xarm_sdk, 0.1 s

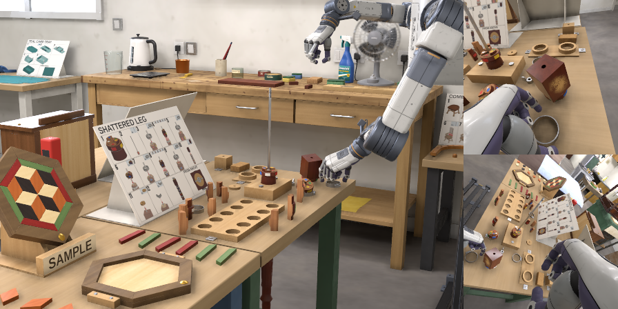R 401 -330 369, 1 0 -100, 62 78 0, 16, tips 17 25 106, 17 69 108, 7 43 74, -10 40 66, -22 39 60. L 339 -145 8, 8 -44 -89, -99 -17 0, 40, tips 15 -9 125, 15 -84 125, 6 -44 74, -10 -40 66, -21 -39 60. Base. Camera 386 1975 587, 14 -96 -23, -99 -14 0
right.set_servo_cartesian([400.8, -330.1, 369.4, 179.9, 0.3, 141.6])
right.set_gripper_position(145)
right.move_thumb(17.5, 24.7, 106.5)
right.move_index(17.0, 68.8, 107.9)
right.move_middle(6.6, 43.5, 74.4)
right.move_ring(-9.9, 40.1, 65.8)
right.move_little(-21.5, 38.9, 59.5)
left.set_servo_cartesian([339.3, -145.3, 8.0, -179.8, -26.7, -80.3])
left.set_gripper_position(352)
left.move_thumb(15.0, -9.0, 124.6)
left.move_index(15.2, -83.9, 125.4)
left.move_middle(6.3, -43.5, 74.3)
left.move_ring(-9.9, -40.0, 66.2)
left.move_little(-21.3, -38.9, 59.9)
base.move(0.0, 0.0, 0.0)

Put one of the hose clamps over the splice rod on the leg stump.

right.set_servo_cartesian([400.7, -330.2, 369.4, 179.9, 0.3, 141.6])
right.set_gripper_position(146)
right.move_thumb(17.3, 24.4, 106.4)
right.move_middle(6.6, 43.5, 74.5)
right.move_ring(-9.9, 40.0, 65.9)
right.move_little(-21.0, 39.2, 59.7)
left.set_servo_cartesian([339.2, -145.2, 2.1, -179.8, -26.7, -80.3])
left.set_gripper_position(350)
left.move_thumb(15.1, -8.6, 124.6)
left.move_middle(6.3, -43.6, 74.1)
left.move_ring(-9.9, -40.0, 65.9)
left.move_little(-21.0, -38.9, 60.0)
